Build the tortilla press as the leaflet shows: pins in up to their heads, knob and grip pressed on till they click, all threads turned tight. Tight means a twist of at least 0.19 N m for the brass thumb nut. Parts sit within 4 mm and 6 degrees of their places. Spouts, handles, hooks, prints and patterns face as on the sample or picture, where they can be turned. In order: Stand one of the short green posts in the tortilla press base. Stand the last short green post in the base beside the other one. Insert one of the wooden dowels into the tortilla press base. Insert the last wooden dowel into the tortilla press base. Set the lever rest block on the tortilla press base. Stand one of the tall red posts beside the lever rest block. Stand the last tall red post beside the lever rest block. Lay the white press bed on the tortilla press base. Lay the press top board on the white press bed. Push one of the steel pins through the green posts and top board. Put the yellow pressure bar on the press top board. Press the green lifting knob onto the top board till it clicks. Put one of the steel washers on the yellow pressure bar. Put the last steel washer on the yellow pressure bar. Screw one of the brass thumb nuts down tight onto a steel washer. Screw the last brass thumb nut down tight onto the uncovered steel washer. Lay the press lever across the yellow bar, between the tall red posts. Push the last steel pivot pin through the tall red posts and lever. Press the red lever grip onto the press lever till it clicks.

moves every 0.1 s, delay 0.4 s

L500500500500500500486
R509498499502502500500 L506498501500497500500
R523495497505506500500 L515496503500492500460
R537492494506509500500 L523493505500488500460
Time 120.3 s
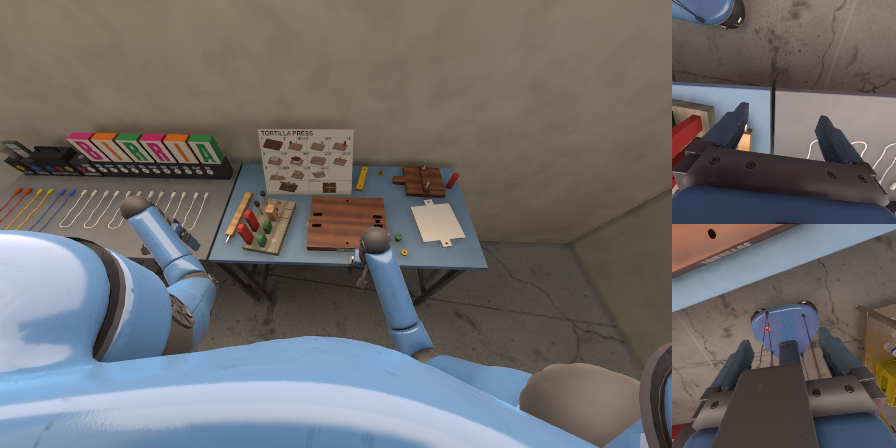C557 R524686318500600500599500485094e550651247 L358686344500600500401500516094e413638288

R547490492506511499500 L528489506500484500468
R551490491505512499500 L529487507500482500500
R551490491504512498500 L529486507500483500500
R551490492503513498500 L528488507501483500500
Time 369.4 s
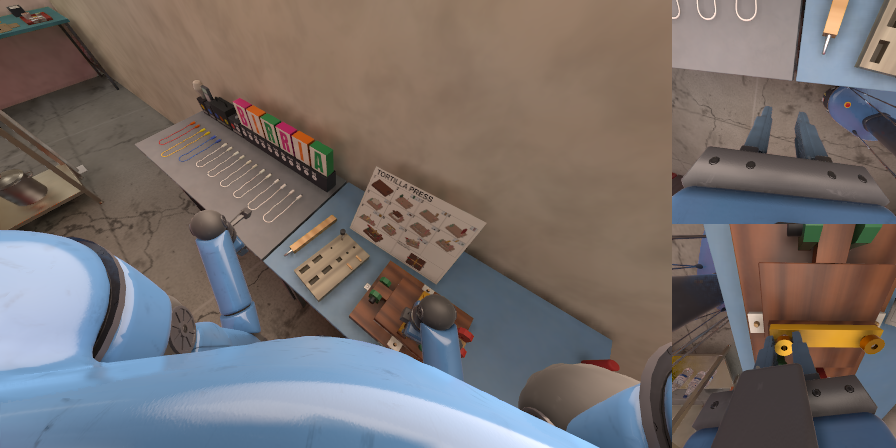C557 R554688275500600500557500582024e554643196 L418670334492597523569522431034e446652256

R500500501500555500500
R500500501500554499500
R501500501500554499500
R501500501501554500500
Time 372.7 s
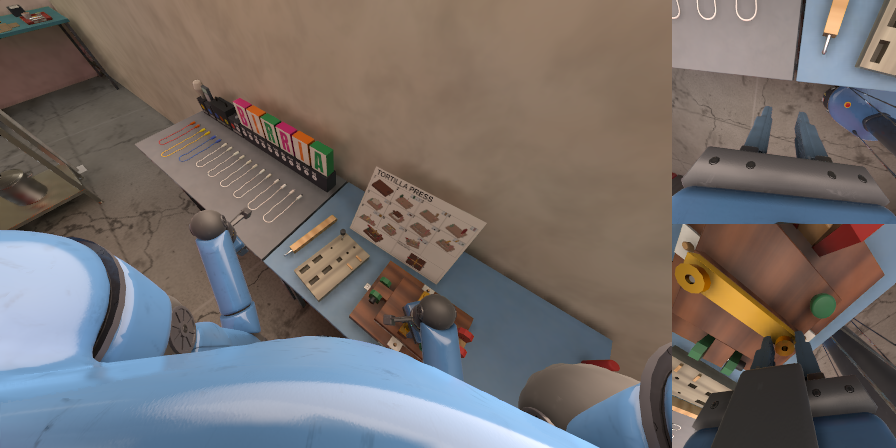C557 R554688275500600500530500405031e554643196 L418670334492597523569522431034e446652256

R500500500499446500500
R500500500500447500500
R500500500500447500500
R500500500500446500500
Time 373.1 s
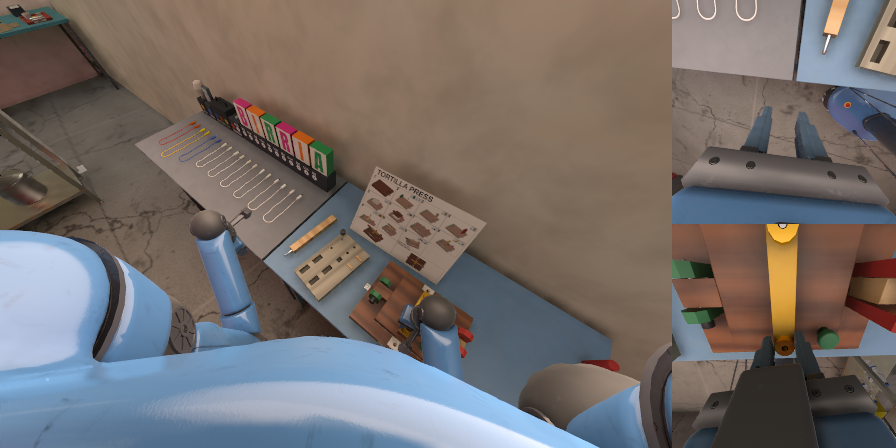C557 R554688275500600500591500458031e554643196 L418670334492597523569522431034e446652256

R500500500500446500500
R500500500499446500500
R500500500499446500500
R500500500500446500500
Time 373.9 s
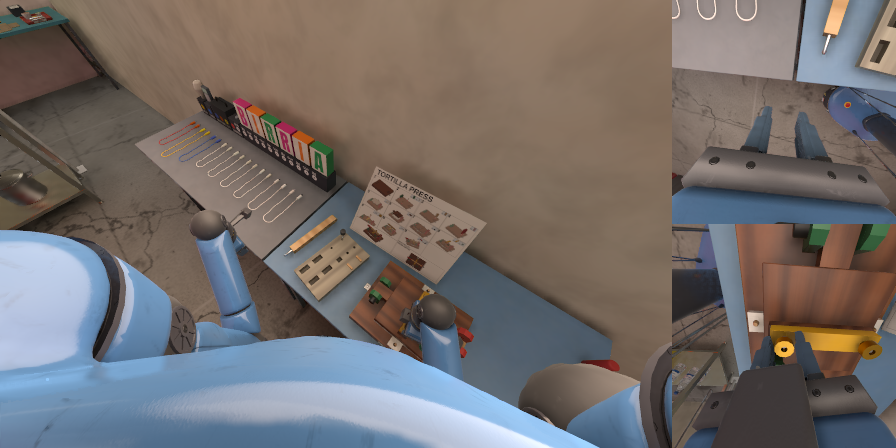C557 R554688275500600500534500594031e554643196 L418670334492597523569522431034e446652256

R500500500500447500500
R500500500499446500500
R500500500499449500469
R500500500500464500500
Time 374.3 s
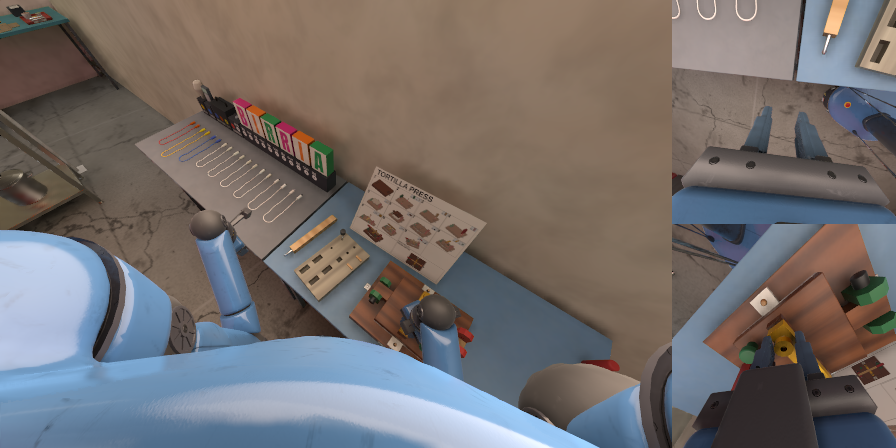C557 R554688275500600500453500588031e554643196 L418670334492597523569522431034e446652256

R500500499500480500500
R500499499500491500500
R500499500
hold
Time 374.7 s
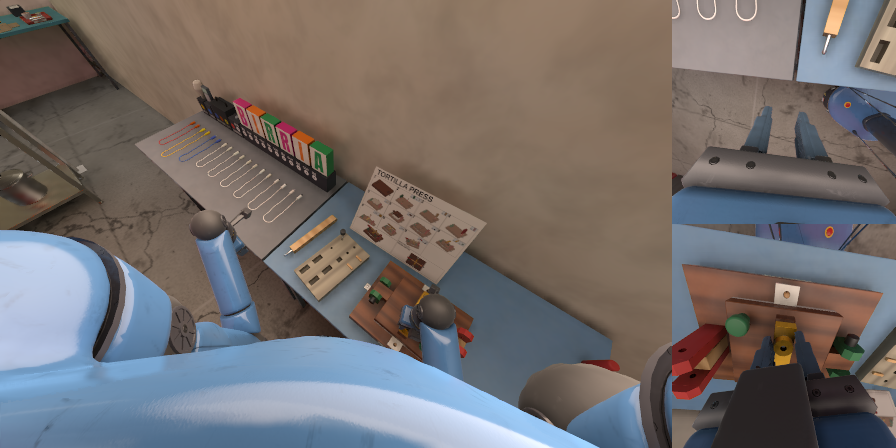C557 R554688275500600500405500531031e554643196 L418670334492597523569522431034e446652256

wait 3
R500499500500523500500
R500499500501546500500
R500500500501553500500
R500500500500553500500
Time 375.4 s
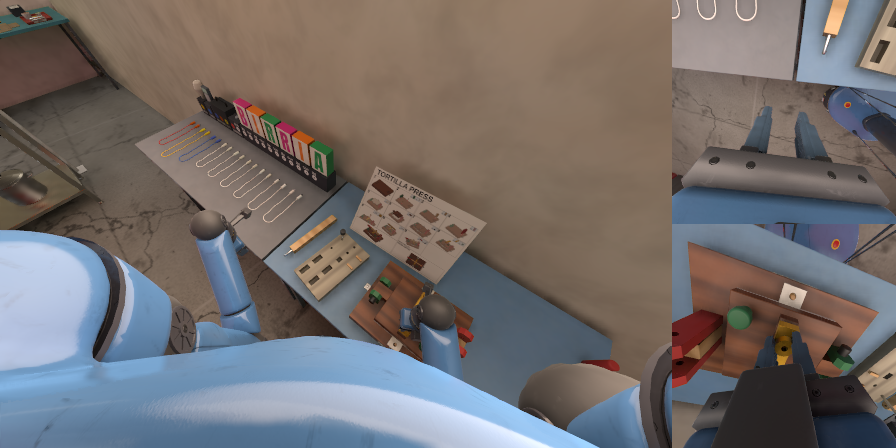C557 R554688275500600500402501519024e554643196 L418670334492597523569522431034e446652256

R500499500500554500500
R500499500501554500500
R500499500501554500500
R500499500500554500500
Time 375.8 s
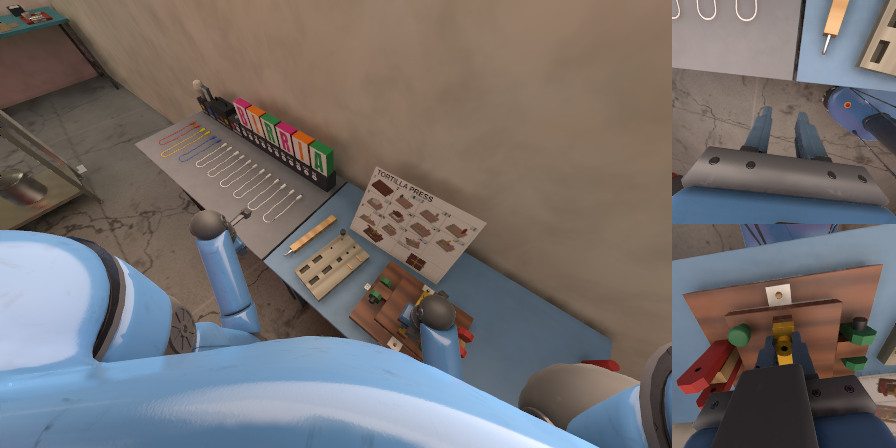C557 R554688275500600500426500568023e554643196 L418670334492597523569522431034e446652256

R500499500500554499500
R500499500501554499500
R500499500501554500500
R500499500500554500500
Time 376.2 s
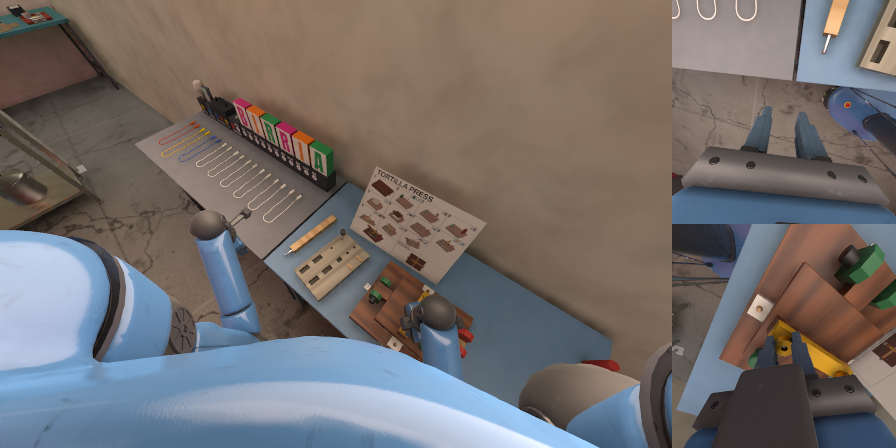C557 R554688275500600500500500600023e554643196 L418670334492597523569522431034e446652256

R500499500500554500500
R500499500501554500500
R500499500501554499500
R500499500500554499500
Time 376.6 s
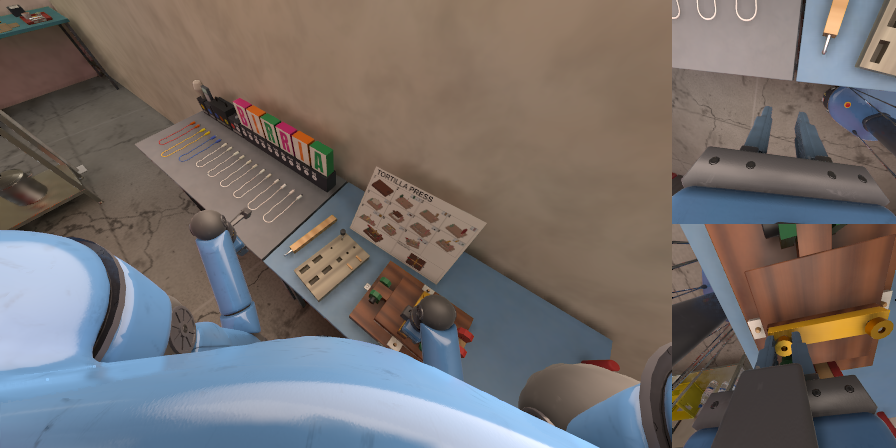C557 R554688275500600500574500567023e554643196 L418670334492597523569522431034e446652256

R500499500500554500500
R500499500500553499500
R500499500500553499500
R500499500501554500500
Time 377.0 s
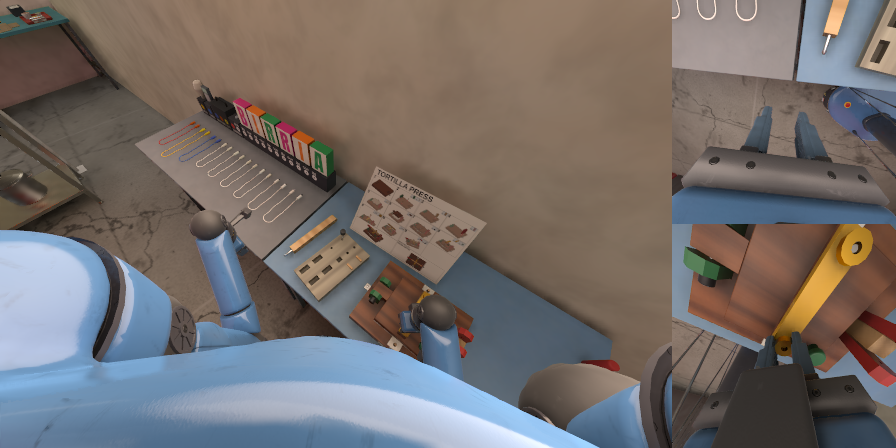C557 R554688275500600500600500491023e554643196 L418670334492597523569522431034e446652256

R500499500501554499500
R500499500500554499500
R500499500500554500500
R500499500500554500500
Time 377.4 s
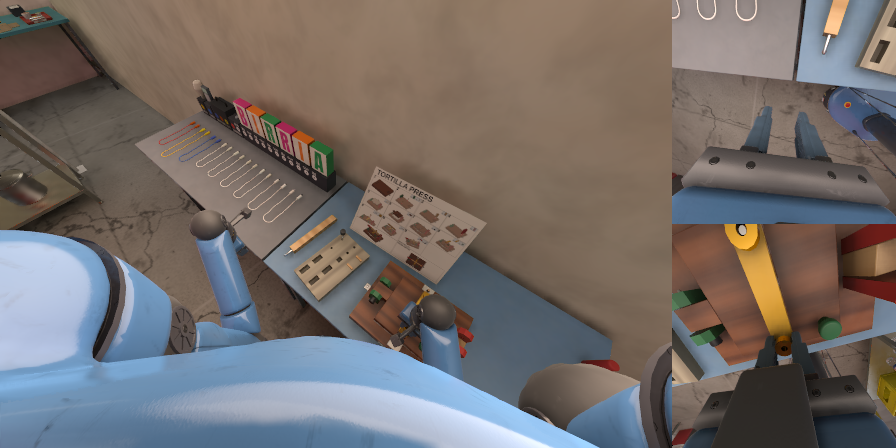C557 R554688275500600500569500428023e554643196 L418670334492597523569522431034e446652256

R500499500500554500500
R500499500501554500500
R500499500501554499500
R500499500500551499510
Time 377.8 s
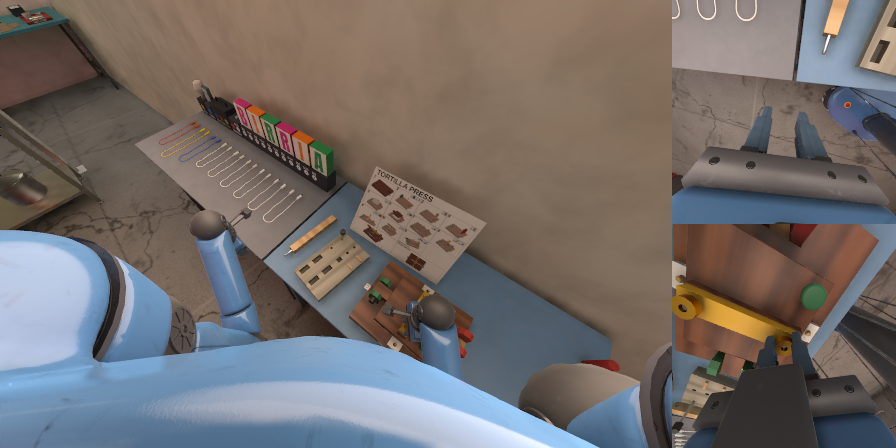C557 R554689275500600500482500402023e554643196 L418670334492597523569522431034e446652256

R500499500500536500509
R500499500501520500500
R500499500500509499500
hold
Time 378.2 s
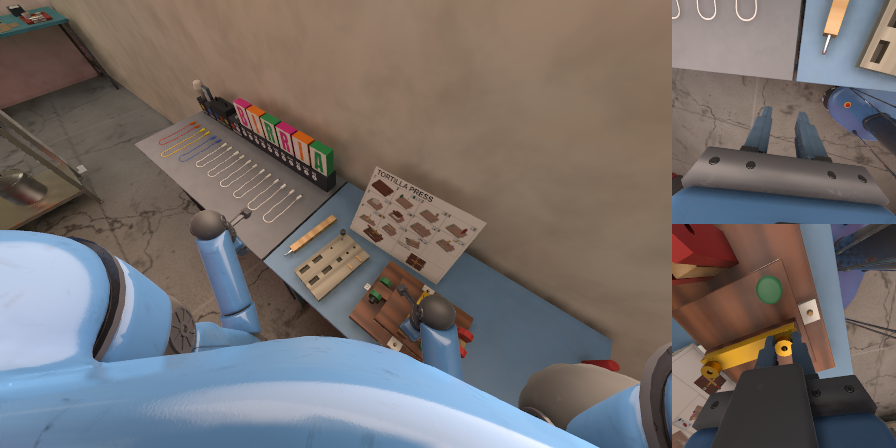C557 R554689275500600500416500446023e554643196 L418670334492597523569522431034e446652256

hold
hold
hold
hold
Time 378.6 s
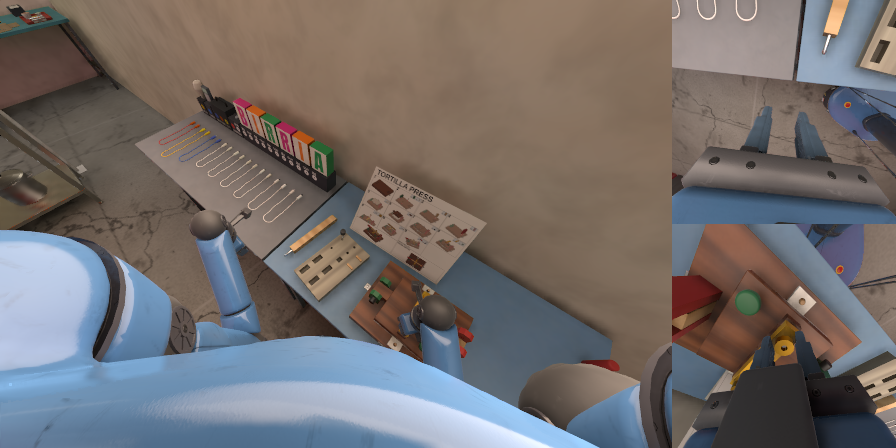C557 R554688275500600500402500481032e554643196 L418670334492597523569522431034e447652256

R500499500500477500500
R500499500500454500500
R500500500500447501500
R501500500500446501500
R500500500500446500500
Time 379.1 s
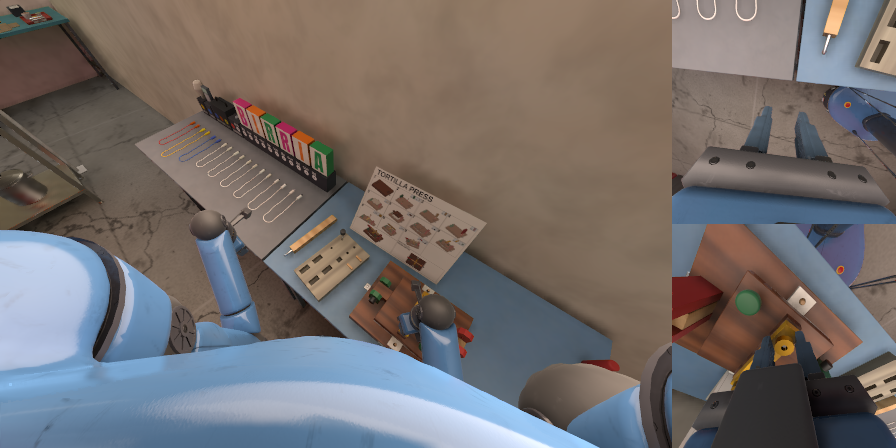C557 R554688275501600500402500481032e554643196 L418670334492597523569522431034e446652256

R500500500500446500500
R500500500499446500500
R500500500499446500500
R500500500500446500500
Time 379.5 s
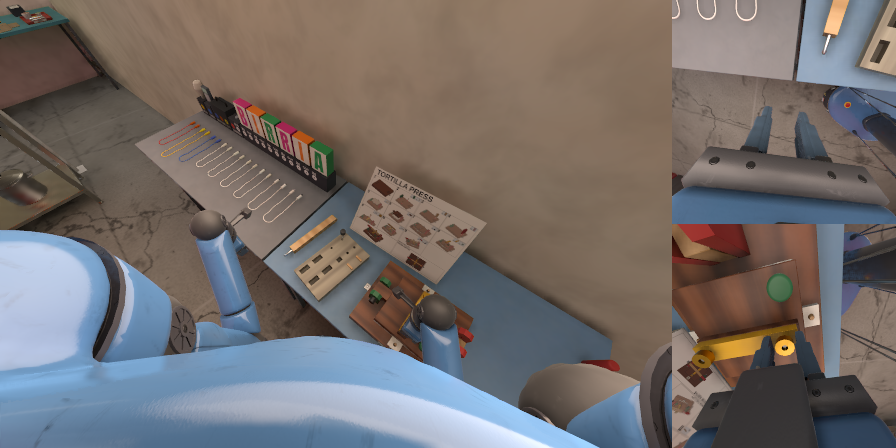C557 R554688275500600500442500419032e554643196 L418670334492597523569522431034e446652256

R500500500500446500500
R500499500500446500500
R500499500500447500500
R500500499499446500500
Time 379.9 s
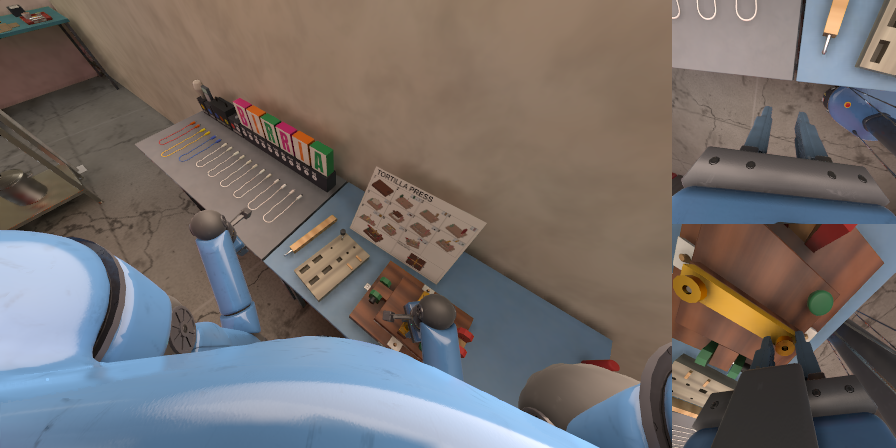C557 R554688275500600500521500402032e554643196 L418670334492597523569522431034e446652256

R500500500499446500500
R500500500500446500500
R500500500500446500500
R500500500500446500500
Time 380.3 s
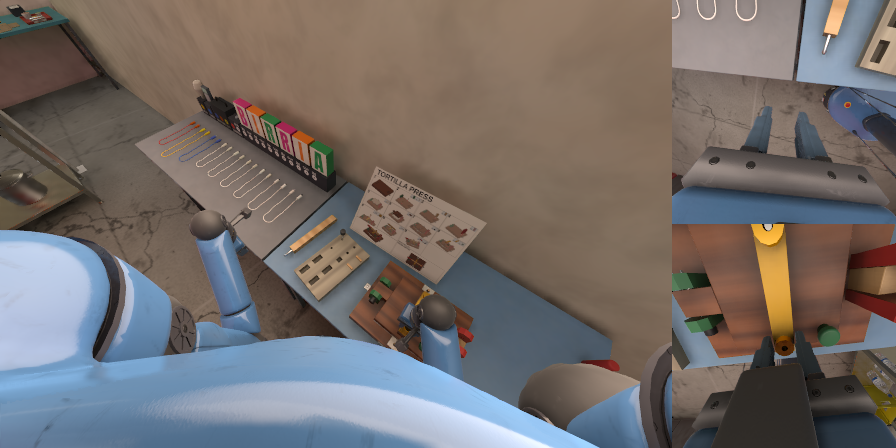C557 R554688275500600500586500449032e554643196 L418670334492597523569522431034e446652256

R500500500499446500500
R500499500499446500500
R500499500500447500500
R500500500500447500500
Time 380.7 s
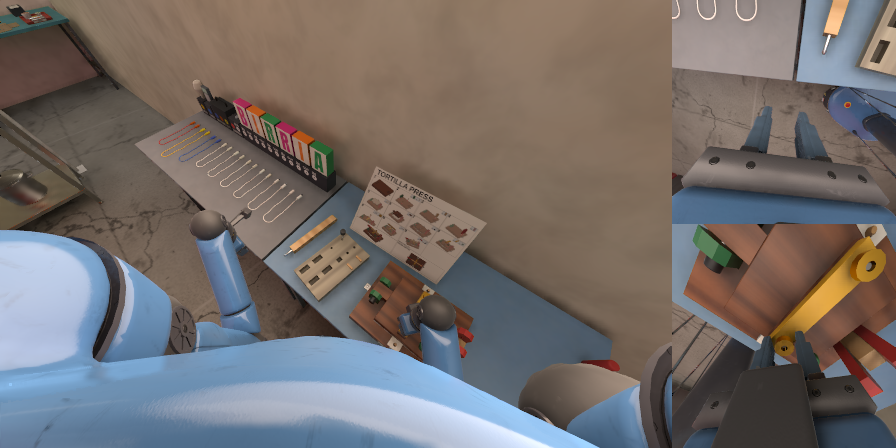C557 R554688275500600500596500530032e554643196 L418670334492597523569522431034e446652256

R500500500500446500500
R500500500500446500500
R500500500500446500500
R500500500499446500500
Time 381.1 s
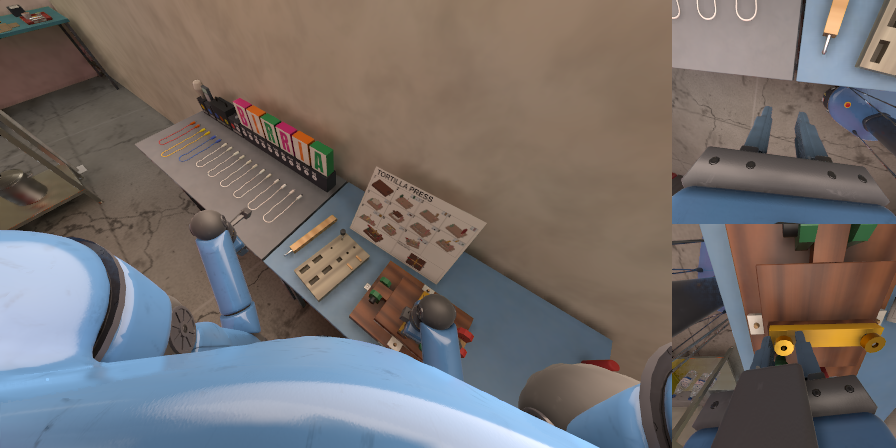C557 R554688275500600500543500590032e554643196 L418670334492597523569522431034e446652256

R500500500499446500500
R500499500500446500500
R500499499500449500468
R500500499500464500500
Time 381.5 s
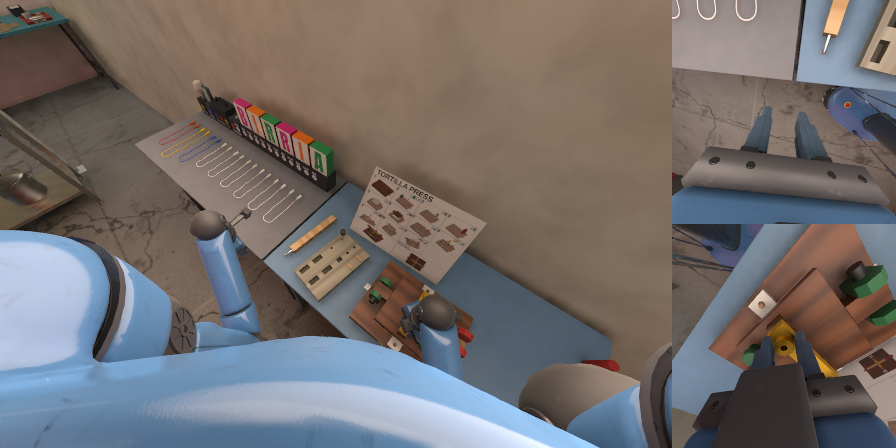C557 R554688275500600500462500593032e554643196 L418670334492597523569522431034e446652256

R500500500500480500500
hold
R500500500500498500500
hold
